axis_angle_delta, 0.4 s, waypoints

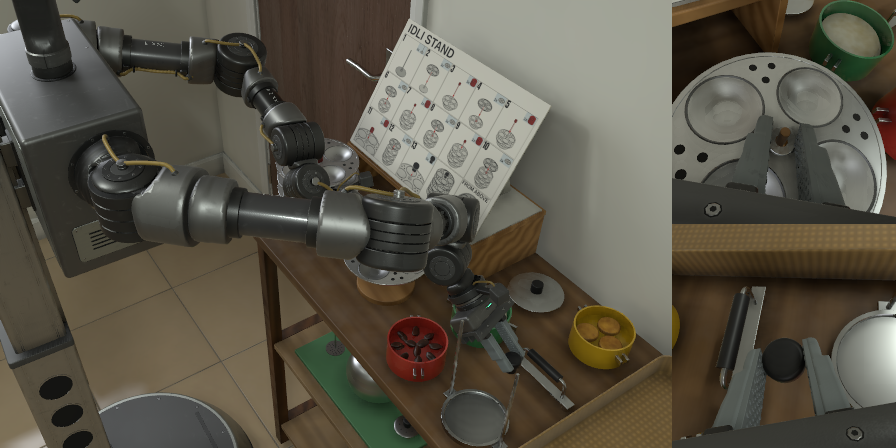R 578 -573 939, 24 -66 -71, -94 -34 0, 30. L 535 -249 964, 57 -51 -65, -67 -74 0, 19. Base. Camera -102 -1129 1962, 38 65 -65, 86 -51 0

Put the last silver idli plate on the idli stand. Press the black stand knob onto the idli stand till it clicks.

right position: 0.4 9.0 5.6; rotation: 0.00 -0.01 1.00 15.3; gripper: 0.0
left position: -0.1 1.8 9.3; gripper: 0.0
base: 0.0 0.0 0.0
